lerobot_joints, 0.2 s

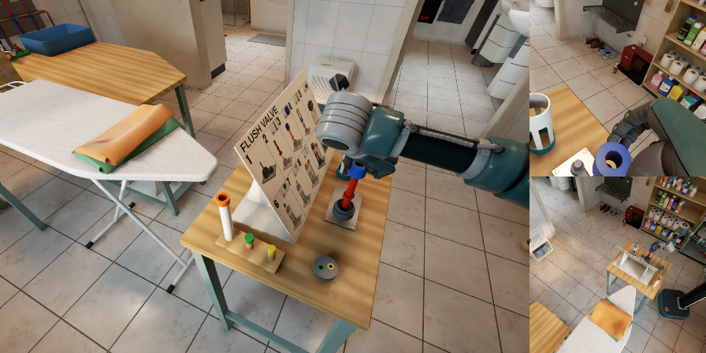R joints 88 51 -86 113 52 -115 150, 550 -246 191, 39 0 -92, 2 -100 0, 34, tips 15 19 125, 23 68 126, 7 68 125, -10 43 56, -22 41 51. Torso joints 672. Base. Head -3 45. Camera 135 -8 576, 71 -3 -70, -5 -100 0
{"j1.pos": 88.3, "j2.pos": 50.5, "j3.pos": -85.6, "j4.pos": 113.4, "j5.pos": 51.8, "j6.pos": -115.3, "j7.pos": 149.6, "grip.pos": 36, "thumb_x.pos": 14.8, "thumb_y.pos": 19.0, "thumb_z.pos": 124.6, "index_x.pos": 23.4, "index_y.pos": 68.0, "index_z.pos": 125.7, "middle_x.pos": 6.6, "middle_y.pos": 68.4, "middle_z.pos": 125.5, "ring_x.pos": -9.9, "ring_y.pos": 43.0, "ring_z.pos": 55.7, "little_x.pos": -21.7, "little_y.pos": 41.4, "little_z.pos": 50.9, "t1.pos": 671.9, "forward.pos": 0.0, "left.pos": 0.0, "turn_left.pos": 0.0, "pan.pos": -2.9, "tilt.pos": 44.6}

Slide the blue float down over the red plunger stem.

{"j1.pos": 89.7, "j2.pos": 49.7, "j3.pos": -86.6, "j4.pos": 111.1, "j5.pos": 54.2, "j6.pos": -115.1, "j7.pos": 148.0, "grip.pos": 20, "thumb_x.pos": 16.0, "thumb_y.pos": 31.0, "thumb_z.pos": 122.6, "index_x.pos": 22.6, "index_y.pos": 63.0, "index_z.pos": 124.7, "middle_x.pos": 6.4, "middle_y.pos": 61.1, "middle_z.pos": 122.9, "ring_x.pos": -10.0, "ring_y.pos": 43.2, "ring_z.pos": 55.3, "little_x.pos": -21.0, "little_y.pos": 40.6, "little_z.pos": 51.7, "t1.pos": 670.4, "forward.pos": 0.0, "left.pos": 0.1, "turn_left.pos": 0.0, "pan.pos": -2.7, "tilt.pos": 44.7}
